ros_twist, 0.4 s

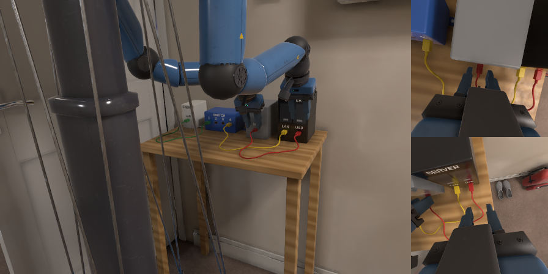R 442 -271 132, 41 0 -91, 1 -100 0, 33. L 495 -88 67, 41 0 -91, 0 -100 1, 33. Base. Camera -493 -494 369, 80 51 -31, 52 -85 -6

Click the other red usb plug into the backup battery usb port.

right_twist: {linear: {x: -0.058, y: 0.025, z: 0.060}, angular: {x: 0.00, y: 0.00, z: 0.00}}
right_gripper: {position: 0.033}
left_twist: {linear: {x: -0.126, y: 0.060, z: 0.136}, angular: {x: 0.00, y: 0.00, z: 0.00}}
left_gripper: {position: 0.033}
cmd_vel: {linear: {x: 0.000, y: 0.000}, angular: {z: 0.000}}
